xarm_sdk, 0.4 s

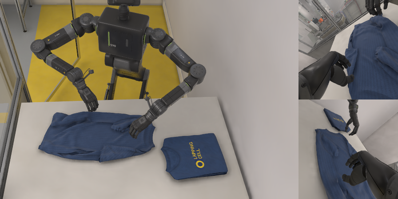R 409 -63 942, 6 9 -99, 51 86 11, 30, tips 15 24 124, 21 69 125, 4 70 125, -12 70 122, -28 72 109. L 501 238 923, 6 -7 -100, -66 75 -10, 29, tips 15 -25 124, 21 -69 126, 4 -69 125, -12 -70 121, -27 -71 109. Base. Camera 1545 453 2465, -64 -10 -76, -24 97 8
right.set_servo_cartesian([408.8, -63.1, 942.0, 174.0, 0.2, 149.3])
right.set_gripper_position(267)
right.move_thumb(15.2, 24.4, 124.5)
right.move_index(21.0, 69.5, 125.1)
right.move_middle(4.0, 69.7, 125.0)
right.move_ring(-12.4, 69.6, 121.8)
right.move_little(-27.7, 71.7, 109.4)
left.set_servo_cartesian([501.2, 238.3, 923.1, -174.4, -0.1, -138.6])
left.set_gripper_position(259)
left.move_thumb(15.3, -24.8, 124.3)
left.move_index(20.7, -68.8, 125.9)
left.move_middle(4.1, -69.3, 125.4)
left.move_ring(-12.1, -70.1, 121.4)
left.move_little(-27.4, -71.3, 108.8)
base.move(0.0, 0.0, 0.0)

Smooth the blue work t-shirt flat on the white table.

right.set_servo_cartesian([449.2, -153.3, 937.5, 174.2, 0.1, 152.0])
right.move_thumb(15.1, 24.7, 124.2)
right.move_index(21.0, 69.9, 125.4)
right.move_middle(4.0, 69.9, 125.0)
right.move_ring(-12.4, 69.7, 121.8)
right.move_little(-27.7, 71.0, 109.2)
left.set_servo_cartesian([489.2, 209.9, 918.8, -175.3, 0.2, -134.9])
left.move_thumb(15.4, -24.7, 124.3)
left.move_index(20.7, -68.8, 125.8)
left.move_middle(4.1, -69.7, 125.4)
left.move_ring(-12.1, -70.2, 121.4)
left.move_little(-27.5, -71.4, 108.8)
base.move(-0.1, 0.1, 0.0)
